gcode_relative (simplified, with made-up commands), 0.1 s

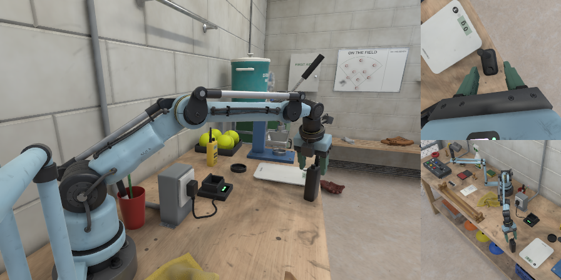R 639 47 122, 35 16 -92, 42 -91 0, 56. Camera 66 -458 412, 38 88 -28, 92 -39 0

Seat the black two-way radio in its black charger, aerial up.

G91 G1 X2.1 Y0.9 Z-5.6 A-0.5 B-0.2 C0.0 S15.8
